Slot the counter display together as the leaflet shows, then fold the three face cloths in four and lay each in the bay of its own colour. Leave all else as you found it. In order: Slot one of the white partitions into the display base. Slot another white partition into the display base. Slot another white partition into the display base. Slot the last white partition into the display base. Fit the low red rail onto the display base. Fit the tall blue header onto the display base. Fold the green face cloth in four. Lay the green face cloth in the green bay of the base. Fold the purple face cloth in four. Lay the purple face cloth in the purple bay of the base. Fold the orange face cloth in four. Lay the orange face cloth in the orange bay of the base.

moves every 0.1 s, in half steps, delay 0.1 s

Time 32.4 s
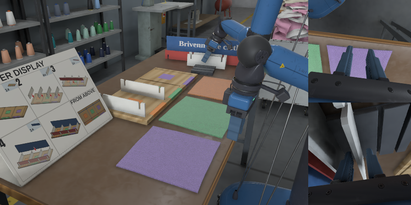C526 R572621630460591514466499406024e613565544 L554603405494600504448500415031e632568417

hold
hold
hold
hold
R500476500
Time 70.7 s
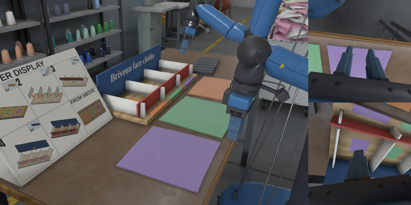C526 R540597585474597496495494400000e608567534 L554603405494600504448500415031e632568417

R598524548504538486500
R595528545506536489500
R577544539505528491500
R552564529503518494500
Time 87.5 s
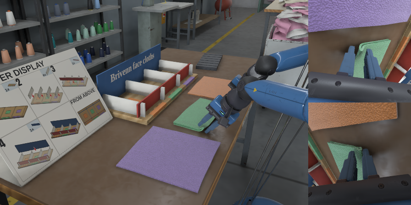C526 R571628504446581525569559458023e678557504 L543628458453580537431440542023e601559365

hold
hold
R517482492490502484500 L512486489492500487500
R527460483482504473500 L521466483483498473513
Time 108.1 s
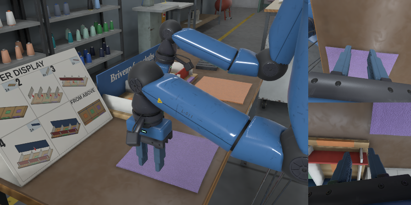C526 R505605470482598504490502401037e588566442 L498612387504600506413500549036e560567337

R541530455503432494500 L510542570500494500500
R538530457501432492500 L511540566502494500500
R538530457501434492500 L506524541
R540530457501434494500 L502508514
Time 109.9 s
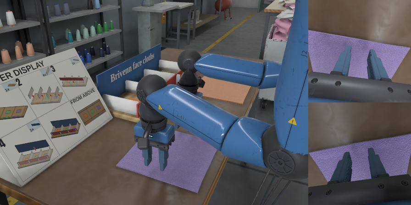C526 R525628448497600494590500455037e606568436 L501628399503600506411500545036e556568340

R500526500 L500528500
R500510500 L500510500
hold
R500506500500500500490 L500504500500500500490
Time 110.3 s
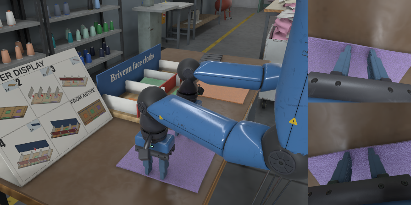C526 R525631448496600494590501456037e605567436 L501631399503600506411500545036e556567340

R500506500500500498490 L500504500500500500490
R502504500500500500490 L500504500500500500490
hold
R500506500500500500490
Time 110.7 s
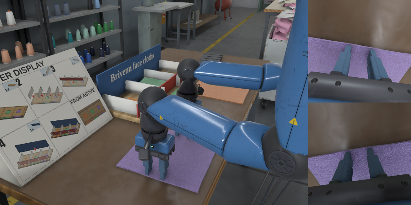C526 R525631448496600494590501456027e605567436 L501631399503600506411500545026e556567340

R500506500500500500490 L500504498500500500490
R500504500498500500490 L500504498500500500490
R500504500498500500491 L500504500498498498490
R500506500500500500492
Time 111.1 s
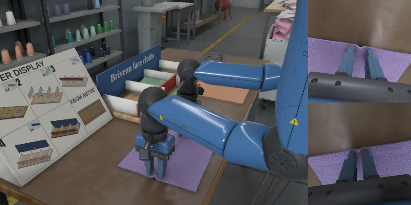C526 R525631448496600493590500456017e605568436 L501631399503600506410500544024e556568340

R500506500500500500492 L500504500500500500490
R500504500500500500492 L502504498500502500492
R500504500500500500493 L500504498500500500493
hold
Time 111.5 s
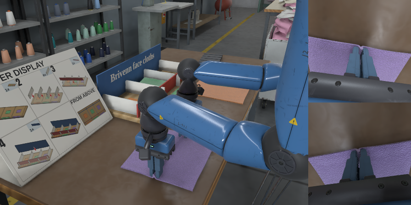C526 R525631448496600494590501456009e605568436 L501631399503600506410500544006e556568340

hold
hold
hold
L500504500
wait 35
R500464500 L500464500
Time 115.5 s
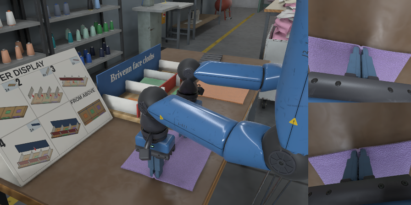C526 R525631448496600494590501456007e605568436 L501631399503600506410500544006e556568340

R498424502 L496422501
R483410508502500502495 L483410508502500502500
R467416518503500505500 L468416516503500505500
R448426527505500509500 L448426525503502508500
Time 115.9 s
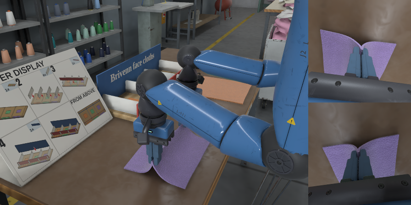C526 R523616449495600495590502456006e602567437 L498615400501600507410498544006e554568342

R433438533505500511500 L433438533504502513500
R426444536507500511500 L426444536506500513500
R431450535507500511500 L431450535507498511495
R459468521505500509500 L457468520503500506500
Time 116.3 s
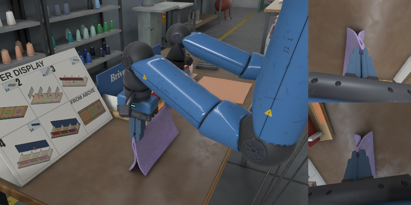C526 R508602456487599499589511456004e589566440 L484602408493599511411488544006e544566351

R487488506501500504500
L502498498500500502500
hold
hold
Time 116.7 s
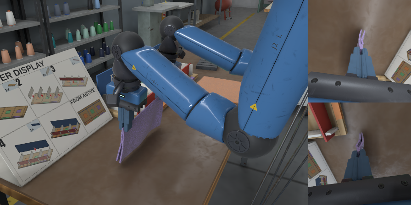C526 R504599458484599500589514456004e588566440 L480599409491599512411486544004e543566352

hold
hold
hold
hold
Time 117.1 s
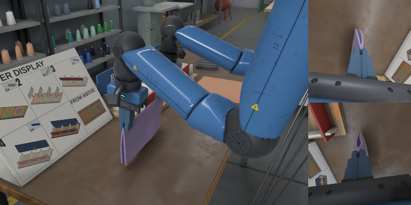C526 R504599458485599500589514456004e588566440 L480599409491599512411487544004e543566352

hold
hold
hold
hold
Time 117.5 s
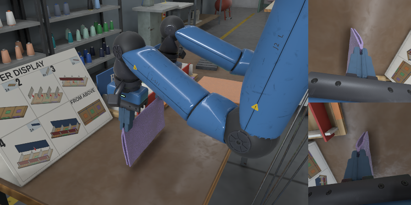C526 R505599458484599500589514456004e588566440 L480599409491599512411486544004e543566352

hold
R519516491501500504500 L520516489503500505500
R539532481505500507500 L539532479505500509500
R548538476507500511500 L548536476506500513500
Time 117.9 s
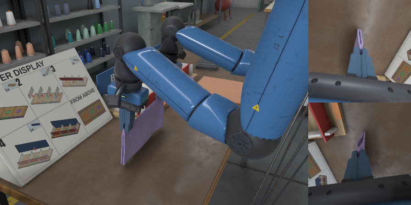C526 R507602457483599500589515456004e594567438 L483602408489599513412484544004e548567347

R545536478508500515500 L545536478506500515500
R545538478508500517500 L543538478508500515500
R541538479508500517500 L539538479508500515500
R541540481508500517500 L539538479508500515500
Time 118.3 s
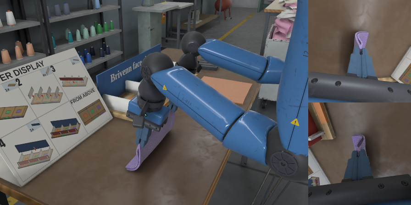C526 R517610452473596506586527457004e613567435 L493610403479596518414473543004e562567334

R541538481508500517500 L541540479508500517500
R541538479508500517500 L541538479509500519500
R541538479509500519500 L541536479511500520500
R541538479511500522500 L541536479511500522500
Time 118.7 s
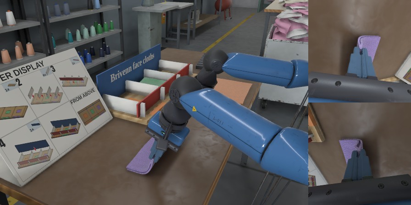C526 R526619447461591512582541459004e631564434 L502619398466591524418459541004e572564319

R541536479511500522500 L541538479511500522500
R541536479509500521500 L541538479511500520500
R537534481507498519520 L539534481510500517520
R524522489505498511500 L524522489
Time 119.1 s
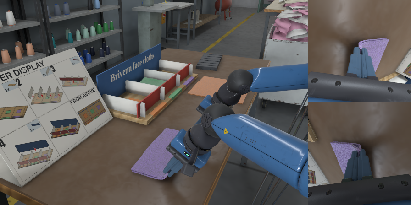C526 R535627443447583519574556463004e645559441 L511627394453583531426444537004e572559304

L506508497
R500500500
L502504498500500500500
hold
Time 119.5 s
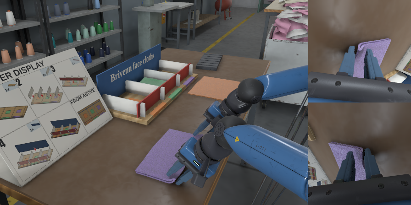C526 R537628442444580519572559465023e646558442 L513628393450581532428441536023e571558303

hold
hold
R515482494492502483500 L511484491492498485500
R526460487484504470500 L522464485486498472513
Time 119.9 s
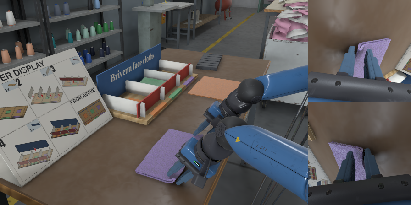C526 R538628442445581519573558464024e646558441 L513628393451581532427442536024e571558303

R517452482479516475500 L517454482486500470500
R500460482478532483500 L502456474486502470500
R484470482477548489500 L479458465486502470500
R472478484477560495500 L458460456486500472500
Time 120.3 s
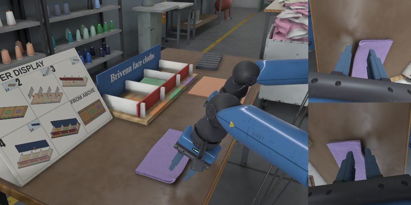C526 R540619438462591514573539444024e640561440 L515619387470593522417464541036e579560311

R466482483478566499500 L448460450486500472500
R465486479478568499520 L445460448484500470500
R457494474476568499500 L445458446484500470500
R450500469476568499500 L447458446486500472500
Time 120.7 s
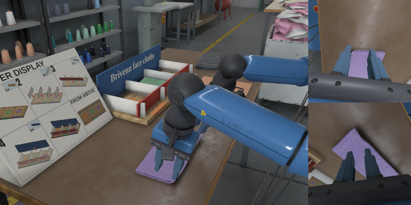C526 R532616434470594515535525410024e626565440 L504610377492599512411487544036e574565330

R444506464476568499500 L465472465491500481500
R441512460476568499500
R441514458478570499500
R443514460478566499500
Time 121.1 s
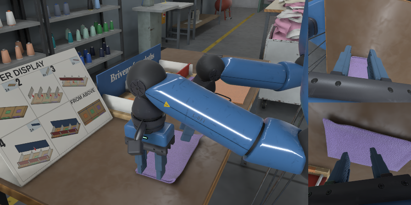C526 R519618426478597511484508402044e608567436 L498606371503600507410500544036e567567335

R463508475486542500500
R487502492
R500500500498502500500
hold
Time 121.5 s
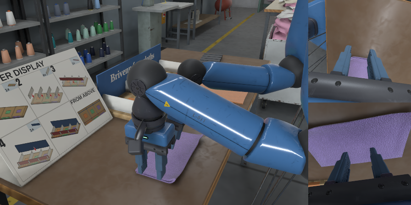C526 R513619421481598509459501409044e602567435 L498605371503600506410500544036e567567335

R502504500
R500530500
R498558502
R498554502500502500500
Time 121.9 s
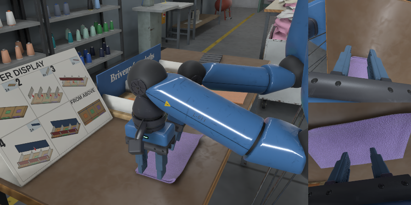C526 R513624422481598509459500409044e602567435 L498605371503600506410500544036e567567335

R500534502
R500514500500500502500
R502506500
R500508500500500500490
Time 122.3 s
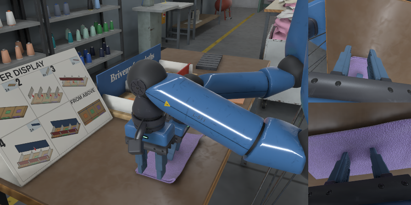C526 R513630422481598509459500409044e602567435 L498605371503600506410500544036e567567335

R500506500500500500490
R502506500500500500490
hold
R502506500500500498490
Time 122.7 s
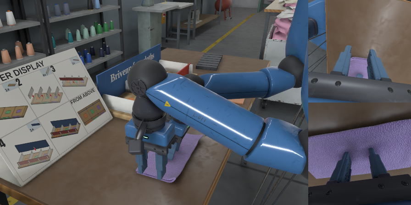C526 R513630422480598509458500409034e602567435 L498605371503600506410500544036e567567335

R502506500500500498490
R502506502500500500490
R502506502500500500490
R502506502500498500490
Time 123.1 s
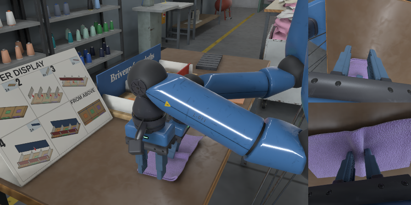C526 R513630422481598509458500409024e602567435 L498605371503600506410500544036e567567335

hold
R502506500500500500492
R502506500500500498492
R502506500500500498494
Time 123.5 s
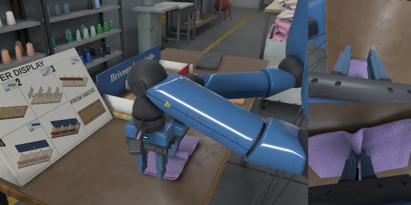C526 R513630422480598508459500409011e602567435 L498605371503600506410500544036e567567335

R502506500500500500495
R502506500500500500495
hold
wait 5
R500464500
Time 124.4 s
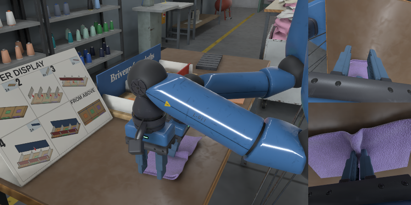C526 R513630422481598509459500409010e602567435 L498605371503600506410500544036e567567335

R500422500
R500404500
R502402500
R502400500
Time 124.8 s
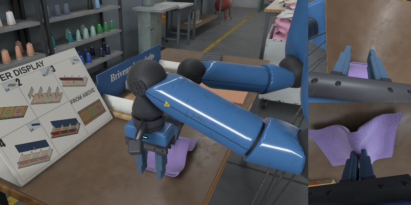C526 R513614422481598508459500409009e601567435 L498605371503600506410500544036e567567335

R500406500
R500442500
R500480500
hold
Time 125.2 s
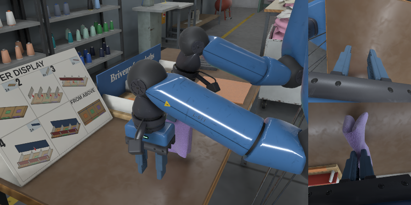C526 R513598422481598508459500409009e598567434 L498605371503600506410500544036e567567335

hold
hold
hold
B501496500
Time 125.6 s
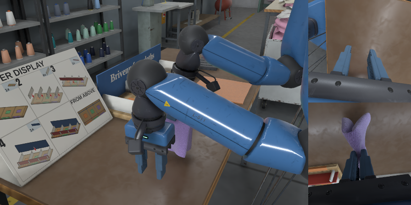C526 R513598422481598508459500409009e597567434 L498605371503600506410500544036e567567335

B502487500
B503476500
B505466500
B506457500
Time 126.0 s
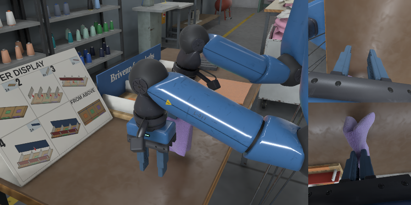C526 R515598428481598509459501409009e601567443 L500606377503600507410500544036e570567344

B507449500
B508444500
B509441500
B509439500
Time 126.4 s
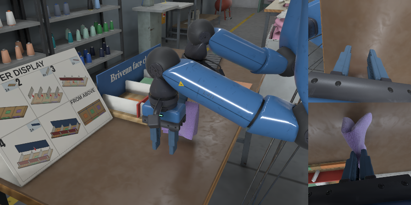C526 R523598451481598508459500409009e609567466 L508605400503600506410500544036e578567368

B509438500
B508440499
B507444499
B507449500
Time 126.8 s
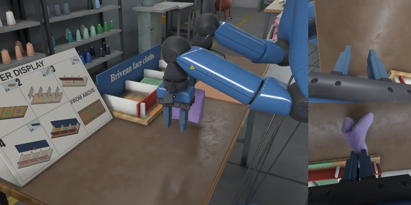C526 R533598477481598508459500409009e618567491 L518605426503600506410500544036e588567393

B507456500
B505465500
B503476500
B502487500
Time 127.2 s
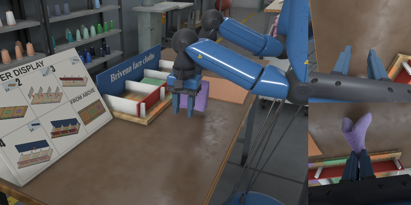C526 R539598494481598508459499409009e624567507 L524605443503600506410500544036e593567408

hold
hold
hold
hold
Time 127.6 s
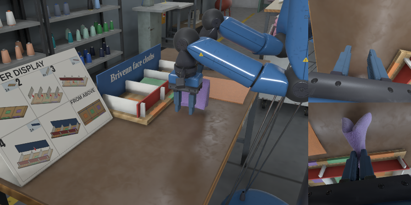C526 R539598495481598509459500409009e624567508 L524605444503600506410500544036e593567409

hold
hold
hold
hold
